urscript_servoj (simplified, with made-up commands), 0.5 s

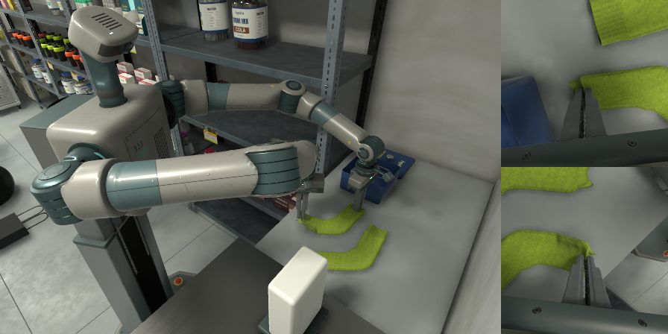R joints 99 -8 -117 85 -78 63 -7, 538 153 63, 0 0 -100, -100 -9 0, 4. L joints 84 31 -102 67 -89 74 4, 736 274 17, 0 1 -100, -54 -84 0, 4. Torso joints 768. Base. Camera 578 -616 819, -22 78 -59, 97 23 -5
right: servoj([1.7226, -0.1424, -2.0479, 1.4756, -1.3563, 1.0954, -0.1272])
right: rq_move(247)
left: servoj([1.4591, 0.5426, -1.7819, 1.1615, -1.5602, 1.2891, 0.0641])
left: rq_move(248)
set_torso([0.768])
set_base([0.000, 0.000, 0.0000])

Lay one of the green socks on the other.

right: rq_move(243)
left: servoj([1.5205, 0.5621, -1.7638, 1.2039, -1.5378, 1.3527, 0.0791])
left: rq_move(255)
set_base([0.000, 0.000, -0.0001])
